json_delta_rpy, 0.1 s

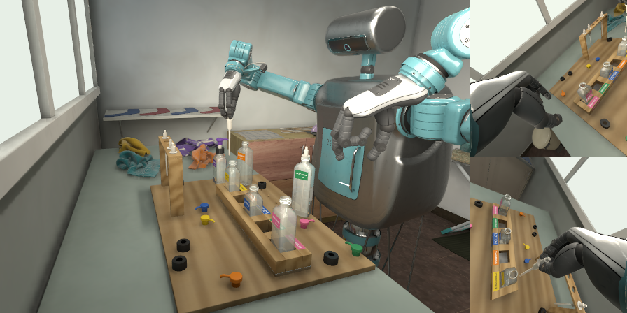R 451 -161 310, 1 0 -100, 71 71 0, 5, tips 15 36 124, 24 57 126, 6 54 125. L 386 347 312, -6 -20 -98, -95 30 0, 25, tips 15 -19 124, 15 -74 125, 7 -44 74. Base. Camera 749 745 447, -32 -90 -28, -94 33 2

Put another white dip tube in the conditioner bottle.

{"right": {"position": {"x": -1.9, "y": 1.3, "z": -0.6}, "grip": 0.00}}
